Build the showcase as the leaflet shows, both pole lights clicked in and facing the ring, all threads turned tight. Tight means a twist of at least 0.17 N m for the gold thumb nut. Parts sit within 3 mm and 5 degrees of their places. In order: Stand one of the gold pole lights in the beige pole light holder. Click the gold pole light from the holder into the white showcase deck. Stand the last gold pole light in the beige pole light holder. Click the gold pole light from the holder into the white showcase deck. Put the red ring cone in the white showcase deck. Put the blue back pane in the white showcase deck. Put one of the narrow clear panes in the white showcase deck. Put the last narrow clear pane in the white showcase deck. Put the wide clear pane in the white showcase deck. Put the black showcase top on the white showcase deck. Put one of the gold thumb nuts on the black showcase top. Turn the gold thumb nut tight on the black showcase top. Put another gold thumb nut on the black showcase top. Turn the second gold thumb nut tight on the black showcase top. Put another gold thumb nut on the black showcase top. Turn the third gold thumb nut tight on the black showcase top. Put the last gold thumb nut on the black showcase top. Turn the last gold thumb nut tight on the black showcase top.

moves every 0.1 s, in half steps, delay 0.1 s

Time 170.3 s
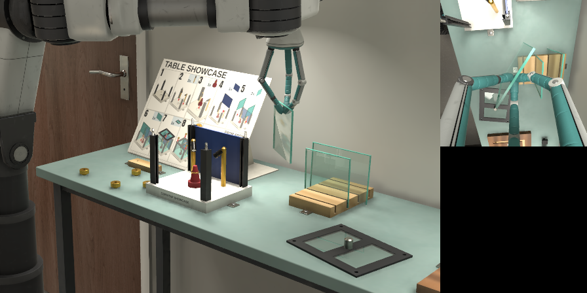C517 R535599663503600501598496518000t500493699i504504699m496504699e520532574

R384432512504594500500
R386444511504592500500e500472514
R398460510504582500500
R414480510504570500500
R442504506503548501500
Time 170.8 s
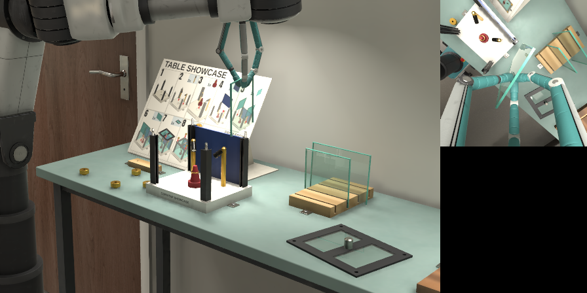C517 R509585666506600502585496448000t500493699i504504699m496504699e520525579

R466522503503528501500
R486522500501512502500
hold
hold
hold
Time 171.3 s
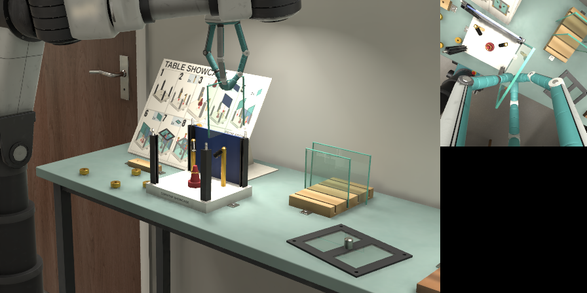C517 R503588666506600503575497434000t500493699i504504699m496504699e520526579

R496508500
R496518500
R496526500502500499500
R496526500
R494524499
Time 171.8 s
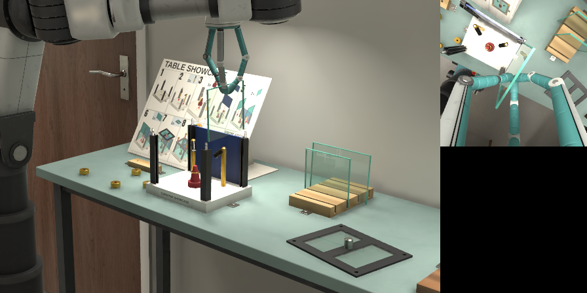C517 R503591666506600503575497434000t500493699i504504699m496504699e520527579

R494518499
R494510499
R496506498
R495506496
R496508498
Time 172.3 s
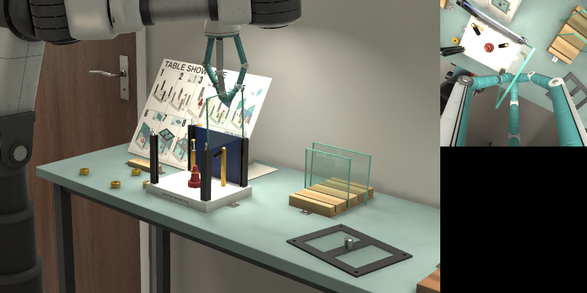C517 R503595666506600503575497434000t500493699i504504699m496504699e521529578

R502508506495500503500
R506508513493500507500
R506506513493500507500
R502502506495500503500
hold
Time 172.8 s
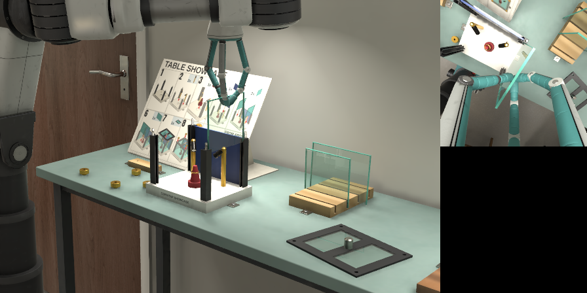C517 R504598667503600500575497434000t500493699i504504699m496504699e521530582

hold
hold
R498518501
R497542499
R497570499
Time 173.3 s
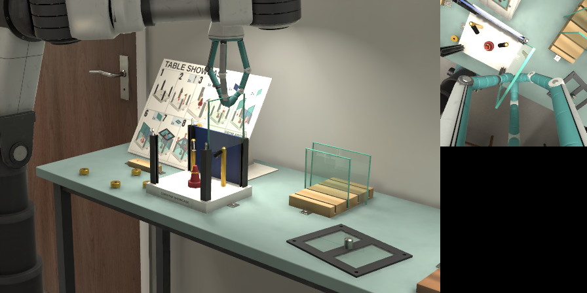C517 R504599667503600499575497434000t500493699i504504699m496504699e521531582

R497584499e501530494
R496588500e501528494
R496584500
R496570498
R497550499
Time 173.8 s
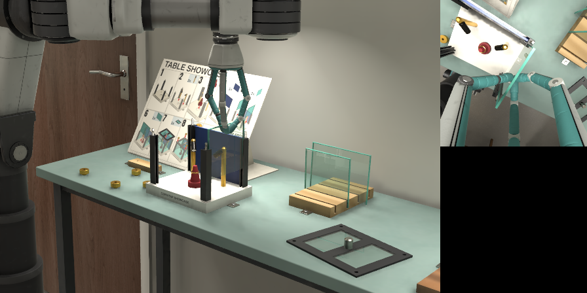C517 R504616667503600499575497434000t500493699i504504699m496504699e521536582

R497534499
R496522500
R496518500
R497516499
R497510499
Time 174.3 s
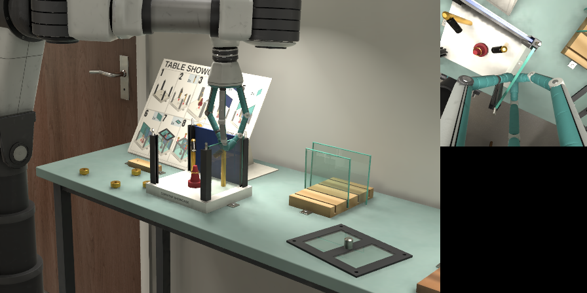C517 R504625667503600499575497434000t500493699i504504699m496504699e521540583

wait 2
Rt500521492i476485487m524485487
Rt500507497i491495496m508495496
Rt500499500i501500500m499500500
Rt500499500i501500500m499500500
Rt500499500i501500500m499500500
Rt500498500i502501500m498501500
Rt500495500i506503500m494503500
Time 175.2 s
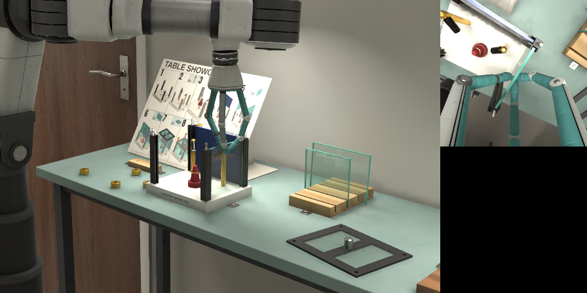C517 R504626667503600499575497434004t500490699i506505700m494505699e521540582

Rt500487500i512506500m489505500
Ri512505500m489505500
Rt500494500
hold
hold
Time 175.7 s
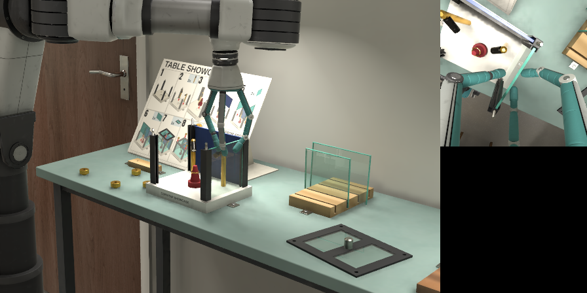C517 R504626667503600499575497434032t500477699i519511700m481511699e521540582

Rm499500500
hold
hold
R498474501
R501450502502504499500
R517428501508518490500
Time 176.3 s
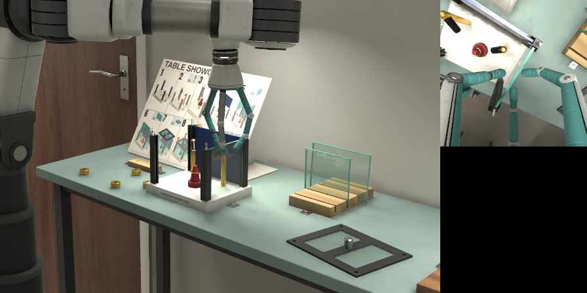C517 R504623667503600499575497433032t500477699i519511700m481511699e521539582

R538424497517534482500
R570442494532558472500
R595464492545578469500
R613488492549590476500e483500414
R623500496545594488500
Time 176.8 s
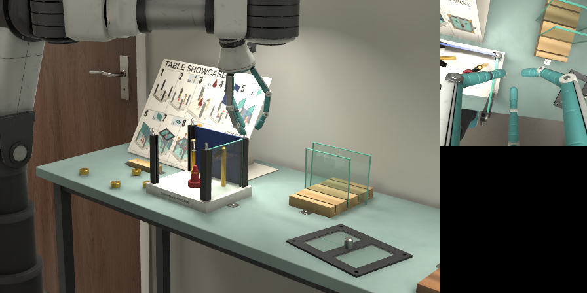C517 R519612668522597515545504411032t500477699i519511700m481511699e520536572

R630510500533596507500
R633520504522596524500
R629528506509592537500
R620532507497586544500
R604530507489574542500
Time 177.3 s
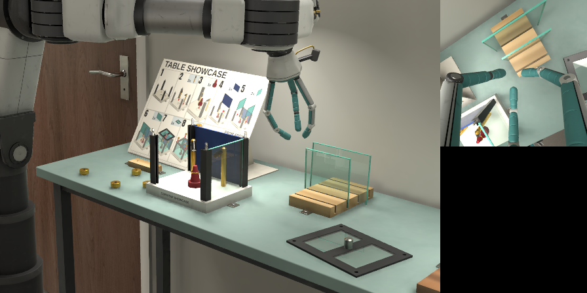C517 R548616668522596515473521406032t500477699i519511700m481511699e519538568

R587526507485562536500
R562518504486546526500
R542510502490534518500
R522504501494520509500
hold
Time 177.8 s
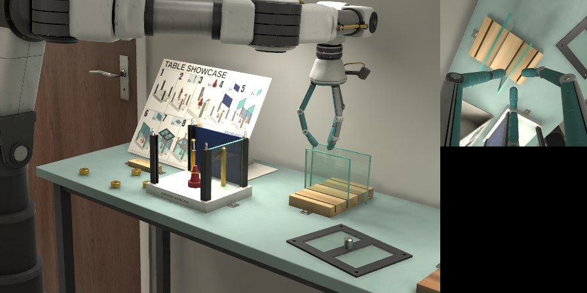C517 R563622668500600501434500425032t500477699i519511700m481511699e521542588

hold
hold
R499516498t500502501i497498500m502499500
R501534497t500504501i495497500m504498500
R499546498t500505500m504498500
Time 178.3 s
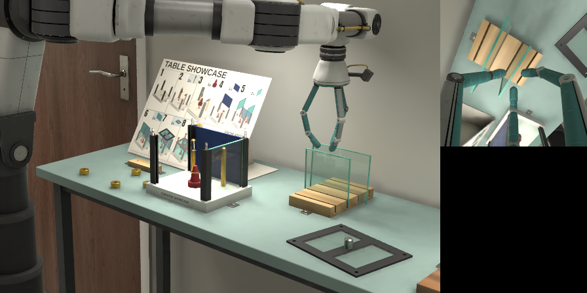C517 R564625668500600500434500425027t500480700i517510700m482510699e521543589

R499542498t500505498i494496498m506496498
R497526499t500513496i484491494m516491495
Rt500500501i501501500m500500501
Rt500496502m495503502
Rt500493502i510505503m491505503
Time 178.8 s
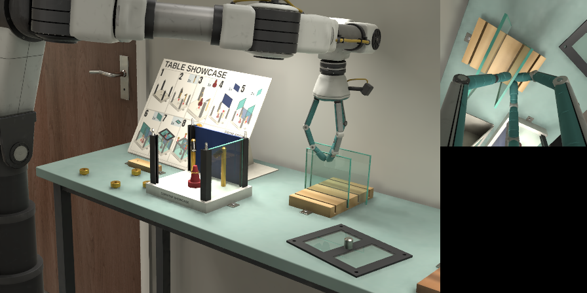C517 R564631668500600500434500425011t500486699i509506698m490506698e521545589

Rt500498500i503501501m497502500
Rm499500500
Rt500505500i496498500m504497500
Ri496498500m504498500
Rt500505500i496498500m504498500
